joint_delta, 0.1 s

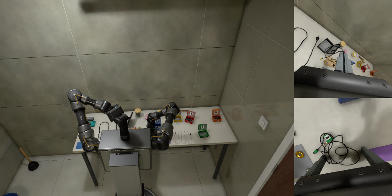R joints 92 23 -125 109 -57 -9 -7, 449 -195 813, 0 0 -100, 0 -100 0, 110. L joints 136 23 -109 141 -67 -27 49, 508 113 1198, 77 -24 -59, 11 -86 50, 2. Torso joints 752. Base. Camera -799 -166 2318, 79 0 -61, -3 -100 -4

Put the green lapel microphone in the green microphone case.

R499502500500502500497500 L500500500500500500500502
